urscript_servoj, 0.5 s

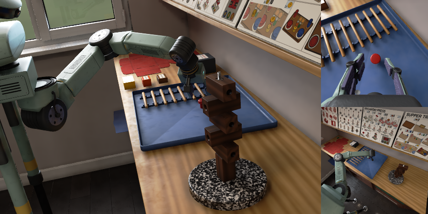R joints -47 113 87 104 100 100 71, 783 45 81, 34 47 -82, 81 -59 -1, 54. Torso joints 587. Base. Camera 384 -1121 564, 19 90 -39, 96 -26 -13
servoj([-0.8124, 1.9655, 1.5188, 1.8164, 1.7525, 1.7482, 1.2402])
rq_move(140)
set_torso([0.587])
set_base([0.000, 0.000, 0.0000])

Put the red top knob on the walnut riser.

servoj([-0.8219, 1.9572, 1.5312, 1.8225, 1.7792, 1.7245, 1.2546])
set_base([0.000, 0.000, -0.0002])
